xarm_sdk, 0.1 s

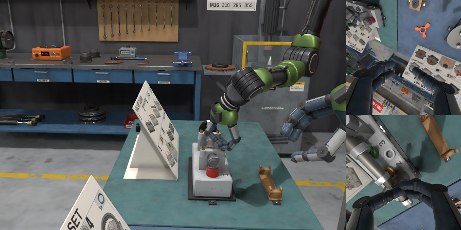R 485 132 147, 0 0 -100, -84 54 0, 0, tips 0 -6 128, 12 1 127, -12 12 131. L 409 574 357, 62 -33 -72, -1 91 -42, 36, tips 0 27 145, 12 -26 146, -12 -26 146. Base. Camera 602 1116 585, 4 -95 -32, -100 -5 1
right.set_servo_cartesian([485.3, 132.1, 147.5, 180.0, 0.3, -122.4])
right.set_gripper_position(0)
right.move_thumb(0.0, -6.2, 127.7)
right.move_index(11.5, 0.8, 127.1)
right.move_middle(-11.5, 11.8, 131.3)
left.set_servo_cartesian([409.0, 573.7, 356.8, -149.6, 33.8, -161.5])
left.set_gripper_position(241)
left.move_thumb(0.0, 26.8, 145.3)
left.move_index(11.5, -25.8, 146.5)
left.move_middle(-11.5, -26.2, 146.1)
base.move(0.0, 0.0, 0.0)

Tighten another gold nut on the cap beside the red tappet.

right.set_servo_cartesian([482.7, 132.7, 146.7, 180.0, 0.2, -133.9])
right.set_gripper_position(1)
right.move_thumb(0.0, 6.3, 118.9)
right.move_index(11.5, -3.5, 124.2)
right.move_middle(-11.5, -2.7, 123.1)
left.set_servo_cartesian([409.0, 573.6, 356.8, -149.7, 33.8, -161.5])
left.set_gripper_position(242)
left.move_thumb(0.0, 26.4, 145.4)
left.move_index(11.5, -26.1, 146.9)
left.move_middle(-11.5, -26.3, 146.1)
base.move(-0.1, -0.1, 0.0)
